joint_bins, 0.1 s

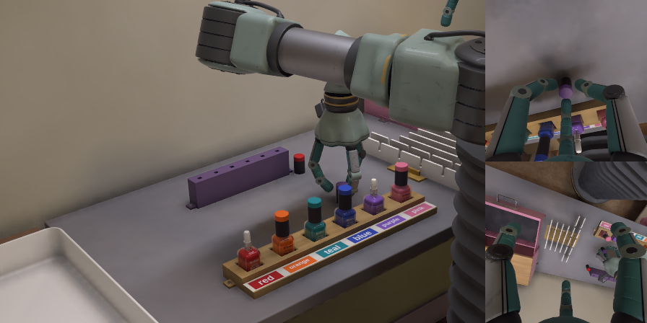R joints 109 32 -80 106 -116 131 121, 433 -130 300, 0 0 -100, 0 100 0, 142, tips 0 -82 147, 71 41 147, -71 41 147. L joints 96 31 -113 104 -114 82 -19, 481 144 36, 0 0 -100, 40 -92 0, 33, tips 0 24 147, 21 -12 147, -21 -12 146. Torso joints 307. Base. Camera -531 749 616, 85 -34 -41, -40 -91 -6

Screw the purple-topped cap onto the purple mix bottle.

128 128 128 128 128 128 128 255 128 128 128 128 128 128 128 128 128 128 128 128 128 128 128 128 42 128 128 128 128 128 128 128 128 128 128 128 128 128
